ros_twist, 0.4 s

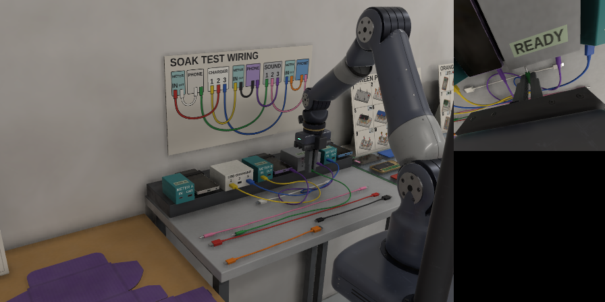R 522 -107 66, 0 0 -100, -1 -100 0, 8. Base. Camera -379 798 591, 78 -51 -35, -54 -84 1

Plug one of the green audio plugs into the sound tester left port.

twist: {linear: {x: 0.022, y: 0.000, z: 0.000}, angular: {x: 0.00, y: 0.00, z: 0.00}}
gripper: {position: 0.000}
cmd_vel: {linear: {x: 0.000, y: 0.000}, angular: {z: 0.000}}
